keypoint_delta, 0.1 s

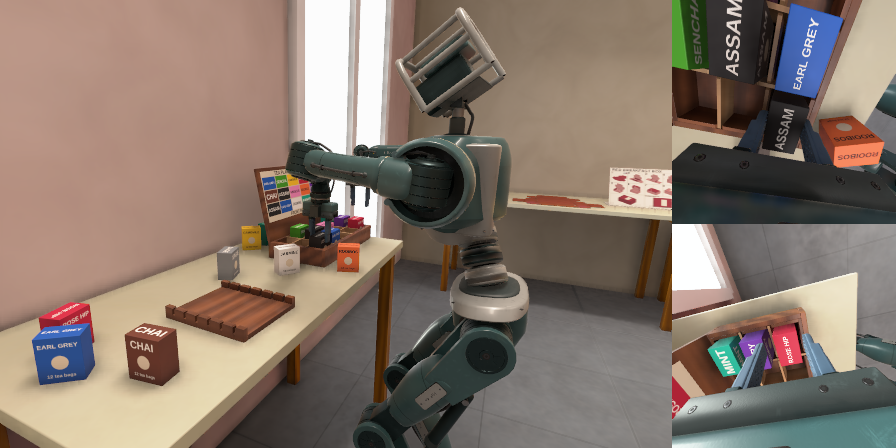R 104 253 1529, 0 100 1, 90 0 -43, 51. L -48 319 1209, 0 100 0, 90 0 -43, 45. Base. Camera 405, 0 22 98, 100 -2 0

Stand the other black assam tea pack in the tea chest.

R500500500 L500501500507500497493500504 B500500500
